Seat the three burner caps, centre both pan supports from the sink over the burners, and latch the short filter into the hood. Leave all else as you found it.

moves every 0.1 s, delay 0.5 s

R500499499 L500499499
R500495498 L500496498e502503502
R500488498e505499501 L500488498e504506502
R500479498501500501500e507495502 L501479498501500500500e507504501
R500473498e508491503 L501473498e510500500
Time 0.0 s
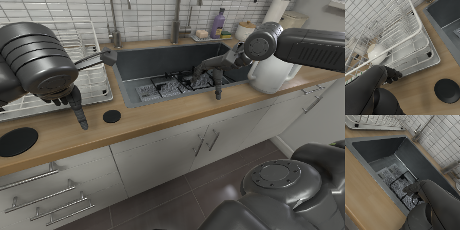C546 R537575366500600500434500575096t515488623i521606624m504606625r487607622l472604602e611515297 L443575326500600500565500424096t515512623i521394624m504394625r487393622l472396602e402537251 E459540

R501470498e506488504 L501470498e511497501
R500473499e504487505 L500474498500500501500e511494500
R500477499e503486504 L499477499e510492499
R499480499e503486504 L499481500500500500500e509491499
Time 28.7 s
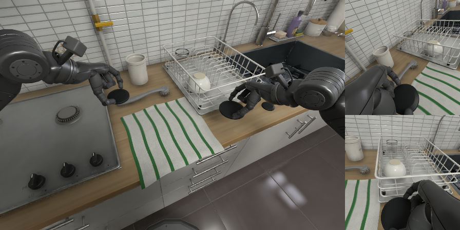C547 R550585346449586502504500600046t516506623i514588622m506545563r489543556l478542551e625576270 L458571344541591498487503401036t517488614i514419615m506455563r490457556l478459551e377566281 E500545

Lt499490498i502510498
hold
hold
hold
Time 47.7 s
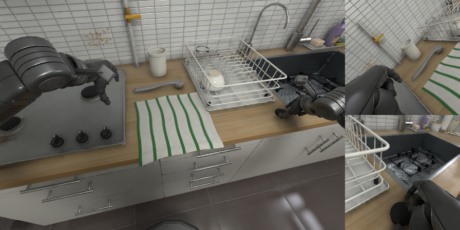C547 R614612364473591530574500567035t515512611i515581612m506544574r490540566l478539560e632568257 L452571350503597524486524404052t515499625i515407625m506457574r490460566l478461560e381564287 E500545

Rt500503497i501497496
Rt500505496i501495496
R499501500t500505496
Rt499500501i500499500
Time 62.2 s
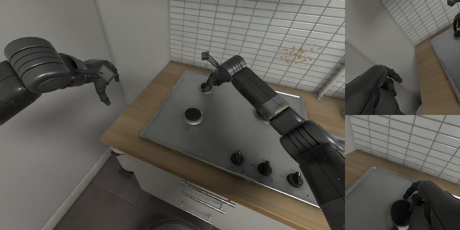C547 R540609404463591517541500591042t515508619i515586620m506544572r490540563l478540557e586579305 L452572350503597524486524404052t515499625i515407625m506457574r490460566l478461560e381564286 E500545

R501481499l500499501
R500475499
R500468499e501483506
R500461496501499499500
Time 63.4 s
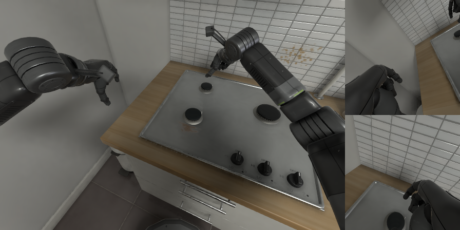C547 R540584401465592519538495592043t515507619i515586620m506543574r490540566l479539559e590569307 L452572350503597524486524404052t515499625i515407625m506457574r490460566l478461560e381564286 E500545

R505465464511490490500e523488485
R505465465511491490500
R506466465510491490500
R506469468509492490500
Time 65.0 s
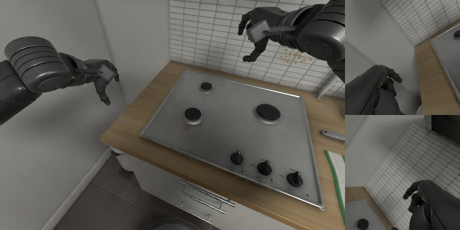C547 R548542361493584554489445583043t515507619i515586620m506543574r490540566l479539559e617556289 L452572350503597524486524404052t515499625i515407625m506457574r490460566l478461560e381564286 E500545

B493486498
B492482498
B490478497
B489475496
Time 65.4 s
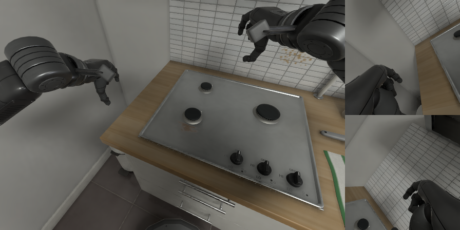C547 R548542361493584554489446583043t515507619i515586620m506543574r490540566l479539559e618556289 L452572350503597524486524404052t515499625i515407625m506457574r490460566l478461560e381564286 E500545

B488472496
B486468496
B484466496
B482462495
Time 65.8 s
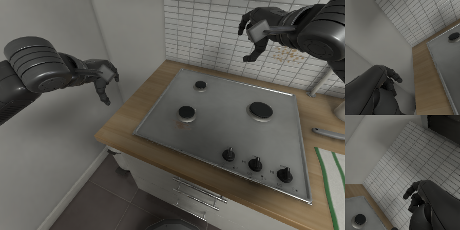C547 R548541361493584554489445583043t515507619i515586620m506543574r490540566l479539559e617556290 L452572350503597524486524404052t515499625i515407625m506457574r490460566l478461560e381564287 E500545

B482459494
B480455493
B479453493
B477450493
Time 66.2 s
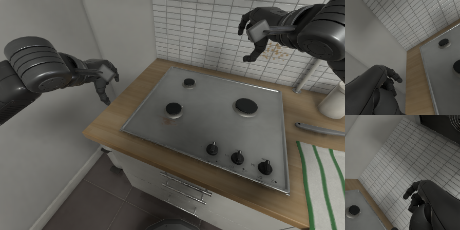C548 R548542361493584554489446583043t515507619i515586620m506543574r490540566l479539559e616556290 L452572350503597524486524404052t515499625i515407625m506457574r490460566l478461560e380564287 E500545

B476447493
B475445493
B474443492
B474441492
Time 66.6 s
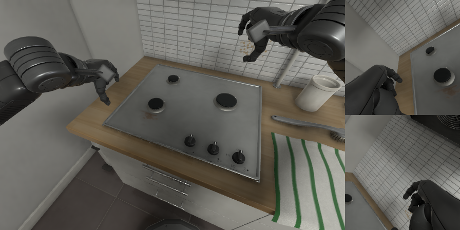C547 R548542361493584554489446583043t515507619i515586620m506543574r490540566l479539559e615556290 L452572350503597524486524404052t515499625i515407625m506457574r490460566l478461560e379564287 E500545

B472438491
B471437491
B470435491
B470433491
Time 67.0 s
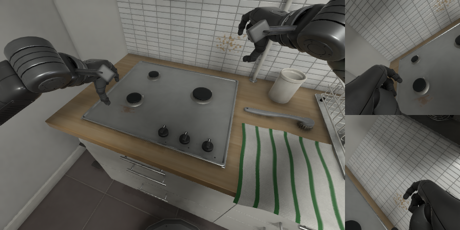C547 R548542361493584554489445583043t515507619i515586620m506543574r490540566l479539559e618556289 L452572350503597524486524404052t515499625i515407625m506457574r490460566l478461560e381564286 E500545

B469432491
B469431491
B468430490
B468429490
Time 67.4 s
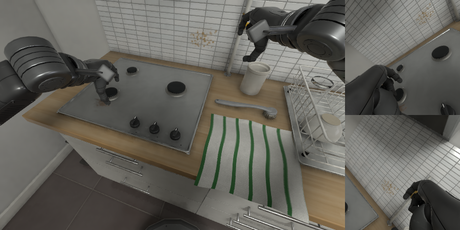C548 R548542361493584554489446583043t515507619i515586620m506543574r490540566l479539559e617556289 L452572350503597524486524404052t515499625i515407625m506457574r490460566l478461560e381564286 E500545

B467428490
B467428490
B466427490
B467427490
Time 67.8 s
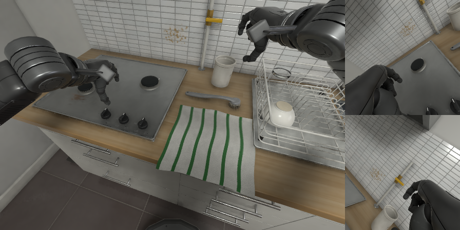C547 R548542361493584554489445583043t515507619i515586620m506543574r490540566l479539559e614556291 L452572350503597524486524404052t515499625i515407625m506457574r490460566l478461560e377564288 E500545

B467427490
B467427490
B467428490
B468429490
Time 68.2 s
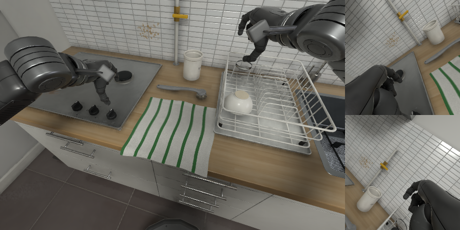C547 R548542361493584554489446583043t515507619i515586620m506543574r490540566l479539559e613556291 L452572350503597524486524404052t515499625i515407625m506457574r490460566l478461560e377564288 E500545

B468430490
B468431491
B468431491
B470433491
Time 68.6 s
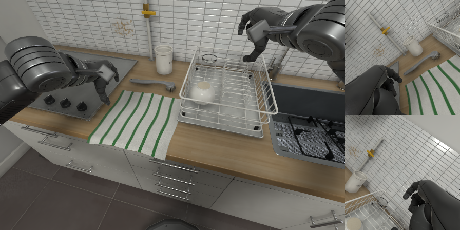C547 R548542361493584554489445583043t515507619i515586620m506543574r490540566l479539559e613556291 L452572350503597524486524404052t515499625i515407625m506457574r490460566l478461560e377564288 E500545

B471435491
B471436491
B472438491
B472440491
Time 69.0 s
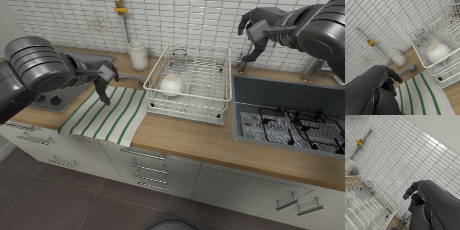C547 R548542361493584554489446583043t515507619i515586620m506543574r490540566l479539559e614556291 L452572350503597524486524404052t515499625i515407625m506457574r490460566l478461560e377564288 E500545

B473442492
B475444492
B476446493
B477449493
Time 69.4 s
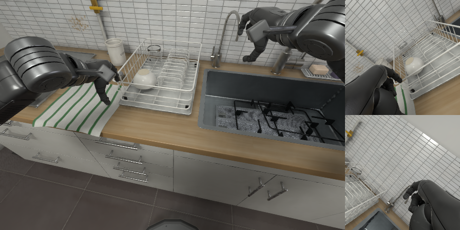C547 R548542361493584554489445583043t515507619i515586620m506543574r490540566l479539559e617556289 L452571350503597524486524404052t515499625i515407625m506457574r490460566l478461560e381564286 E500545

B478452494
B480455494
B481458494
B482461494
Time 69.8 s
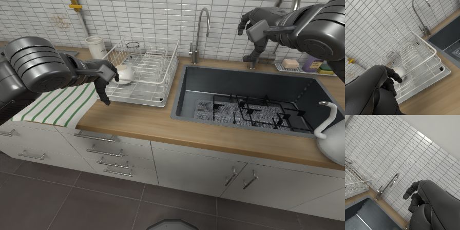C547 R548542361493584554489445583043t515507619i515586620m506543574r490540566l479539559e614556291 L452571350503597524486524404052t515499625i515407625m506457574r490460566l478461560e378564288 E500545

B484464495
B486468496
B487471496
B488474496
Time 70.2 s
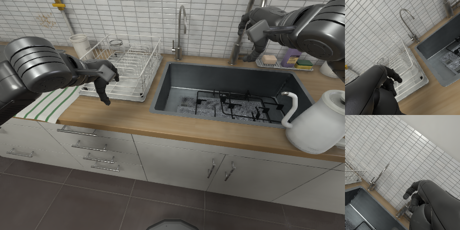C547 R548542361493584554489445583043t515507619i515586620m506543574r490540566l479539559e615556291 L452571350503597524486524404052t515499625i515407625m506457574r490460566l478461560e379564287 E500545

B490478497
B492481498
B493485498
B494488498
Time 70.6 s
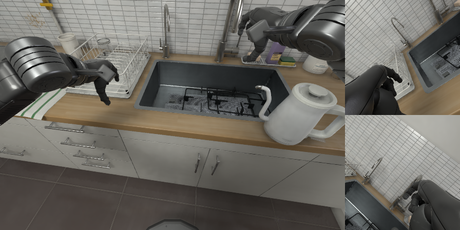C547 R548542361493584554489445583043t515507619i515586620m506543574r490540566l479539559e615556290 L452571350503597524486524404052t515499625i515407625m506457574r490460566l478461560e379564287 E500545

B496492499
hold
B501497500
B503491500
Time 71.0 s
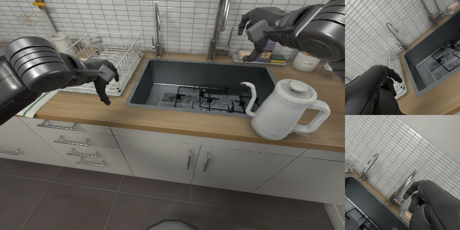C547 R548542361493584554489445583043t515507619i515586620m506543574r490540566l479539559e616556290 L452571350503597524486524404052t515499625i515407625m506457574r490460566l478461560e380564287 E500545

B507481502
B511471503
B515462504
B517454504
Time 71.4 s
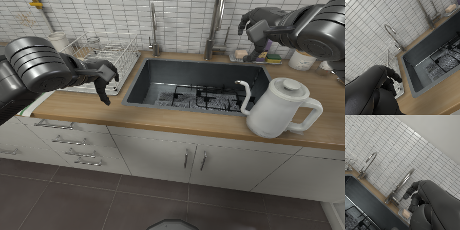C547 R548542361493584554489445583043t515507619i515586620m506543574r490540566l479539559e617556290 L452571350503597524486524404052t515499625i515407625m506457574r490460566l478461560e381564287 E500545

B520446506
B522441506
B524436506
B525434506
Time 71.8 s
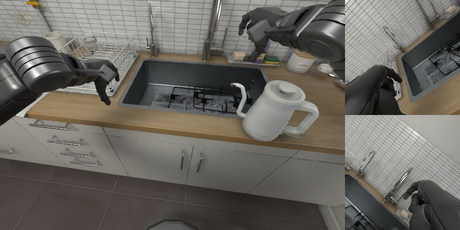C547 R549541361493584554488445583043t515507619i515586620m506543574r490540566l479539559e620556290 L453572350503597524487524404052t515499625i515407625m506457574r490460566l478461560e383564287 E500545

B525434507
B525435507
B524436507
B522440506
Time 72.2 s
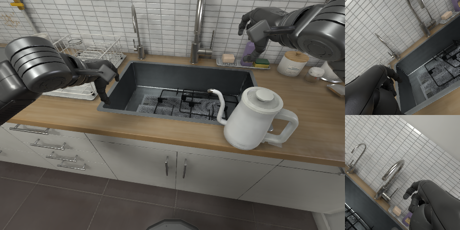C547 R548541361493584554489445583043t515507619i515586620m506543574r490540566l479539559e615556288 L452571350503597524486524404052t515499625i515407625m506457574r490460566l478461560e379564286 E500545

B520446505
B518454504
B515462504
B511471503
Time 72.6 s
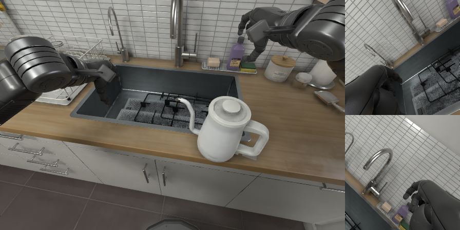C547 R548542361493584554489445583043t515507619i515586620m506543574r490540566l479539559e614556288 L452571350503597524486524404052t515499625i515407625m506457574r490460566l478461560e378564285 E500545

B507480502
hold
hold
hold
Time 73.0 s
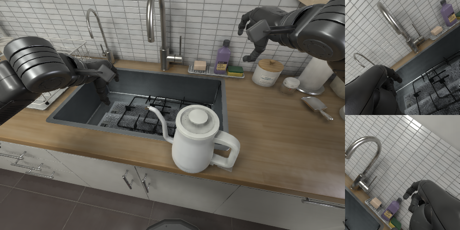C547 R548542361493584554489445583043t515507619i515586620m506543574r490540566l479539559e614556288 L452571350503597524486524404052t515499625i515407625m506457574r490460566l478461560e378564285 E500545

R498499499
hold
hold
hold
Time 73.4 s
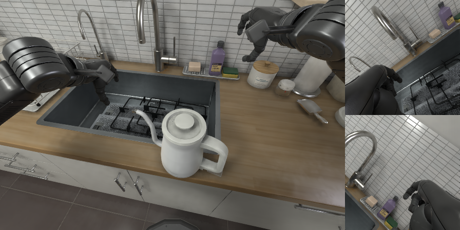C548 R548542361493584554489446583043t515507619i515586620m506543574r490540566l479539559e616556289 L451571350503597524486524404052t515499625i515407625m506457574r490460566l478461560e379564285 E500545

hold
hold
hold
Lt500501500i500499500
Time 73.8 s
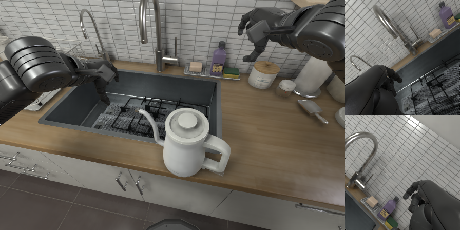C547 R548542361493584554489445583043t515507619i515586620m506543574r490540566l479539559e618556289 L452572350503597524487524404052t515499625i515407625m506457574r490460566l478461560e382564287 E500545

Lt500504500i500495500
Lt500509499i500490499
Lt500511498i500489498
Lt500509498
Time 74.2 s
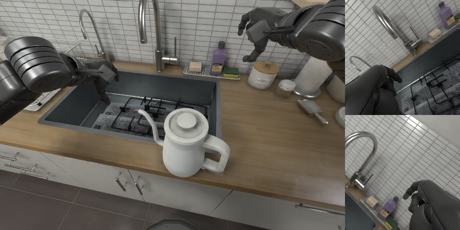C547 R548542361493584554489445583043t515507619i515586620m506543574r490540566l479539559e617556289 L452571350503597524486524404052t515499625i515407625m506457574r490460566l478461560e381564287 E500545

Lt500506499i500496499
hold
hold
hold
Ri500501500
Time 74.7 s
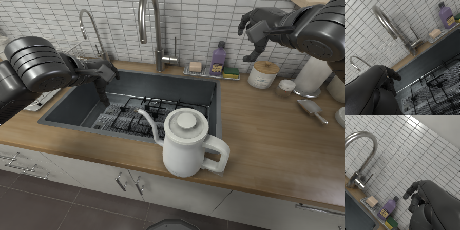C547 R548542361493584554489445583043t515507619i515586620m506543574r490540566l479539559e617556289 L452571350503597524486524404064t515506624i515398625m506457574r490460566l478461560e381564286 E500545

Rt501497501i500504502
Rt502492504i499510505
Rt501487505i500514505
Rt497485502i501511502
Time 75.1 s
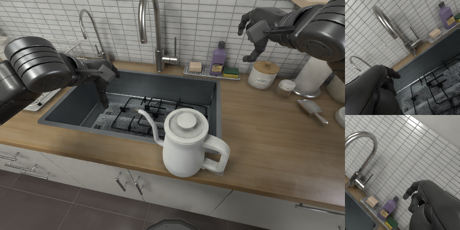C547 R548542361493584554489445583043t515507619i515586620m506543574r490540566l479539559e617556289 L452572350503597524486524404072t515512623i515394624m506457574r490460566l478461560e381564286 E500545

Rt500489500i501509499
Rt500493499
Rt501497500
hold
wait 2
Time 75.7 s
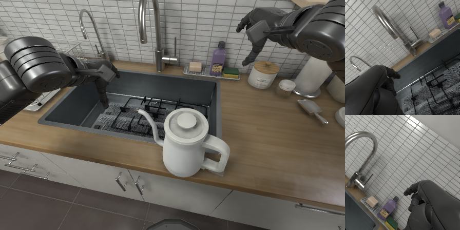C547 R548542361493584554489445583063t516495624i515602625m506543574r490540566l479539559e617556289 L452572350503597524486524404072t515512623i515394624m506457574r490460566l478461560e381564286 E500545

hold
hold
hold
hold
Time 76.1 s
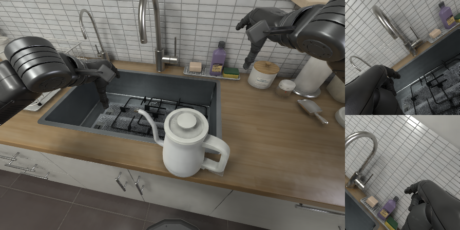C547 R548542361493584554489445583072t515488623i515606624m506543574r490540566l479539559e617556289 L452572350503597524486524404072t515512623i515394624m506457574r490460566l478461560e381564286 E500545

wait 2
R498505502498502501500t500502501i500497501 L503503506499502501500t500497501i500509502
R495513507496504501500t500508501i500492502 L506508513498505501500t500492502i500514502
R491523512494507502500t500512501i500489501 L510513523497508502500t500489501i500517501
R488529516492510502500t500513501i500488501 L512517530497511502500t500489501i500512500
R485536520490512503500i500488500 L516522537496514503500t500489500i500511500
R483541523488513503500t500505499i500488500 L518526542495515503500t500490500i500513500
R483545524487514503500t500503498i500489500 L519527545495516504500t500489500i500512500
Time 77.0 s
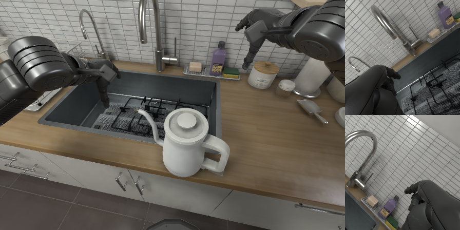C547 R548543362493585553491447584070t515489623i515604624m506543574r490540566l479539559e617556290 L453572352503597523484523404069t515511623i515399625m506457574r490460566l478461560e382565287 E500545

R482545524488515503500t500507499i500489500e466511521 L520527546495517504500t500490500i500512500
R482545524488515503500t500511500i500488500e466510519 L520527546495517503500t500490500i500507500
R483544524488514503500t500511500i500488500 L520527545495516503500t500491500i500505500
R484543523488514504500t500511500i500495500 L519526543496516503500t500491500i500504500
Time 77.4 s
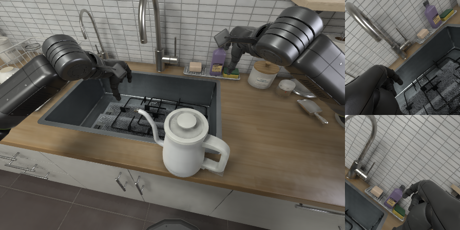C547 R543557369497591542505458591048t515503626i515589626m506543574r490540566l479539559e609560297 L458581365502599517468516407046t515497625i515416625m506457574r490460566l478461560e387567292 E500545

R485541522489513504500t500510500i500495500 L518525541496515504500t500490500
R485541522489513503500t500510500 L515529534497513503500t500497499i500506499
R485543523488514503500t500500499i500495499 L513536526498510502500t500499500i500501500
R487541518491511502500t500499500i500499500 L507539516500506501500t500499500i500501500
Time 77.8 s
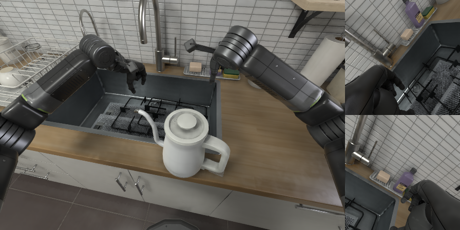C547 R535576378499597525526476594033t515511624i515575626m506543574r490540566l479539559e595565305 L466593383500600507446506416027t515485625i515429625m506457574r490460566l478461560e401569302 E500545

R492538510495506501500t500503500i500499500 L503539506t500493499i500505499m500500499r500500499l501500499
R497532503499503501500t500505500i500497500m500500499e491509499 L500534500t500497500i499500500m500500501r500500501l501500500
R499523500t500501500i499500500m500501500e498508498 L500525498i500499500
R500512499t500501500m500501500 L500513498m500500501r500500501
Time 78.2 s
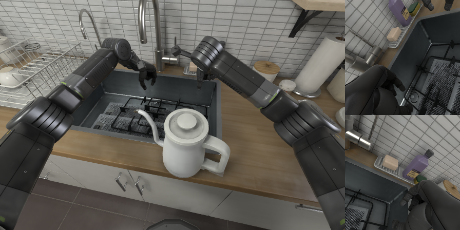C548 R530592386498599510542492590019t515522625i516569626m506543574r490540566l479539559e580569311 L472603398497600501431499427017t515476625i515432625m506457574r490460566l478461560e422567312 E500545

R500506499t500501500m500500501
L500499499
hold
hold
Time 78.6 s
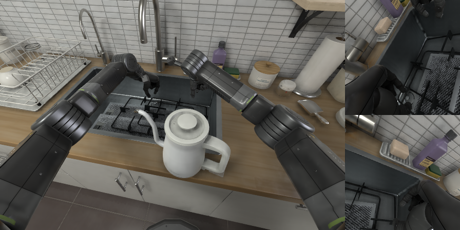C548 R526610391496600501552501585014t515525624i516566625m506543574r490540566l479539559e569573312 L474621402496600501428498431012t515473624i515435625m506457574r490460566l479461559e432571313 E500545

R500502499e494512499 L501503499e506505501
R500511499499500500500e487532497 L501512499499500500500e508520501
R500521499e483548496 L501521498e508535501
R501525499e482553496 L500524498e505541501
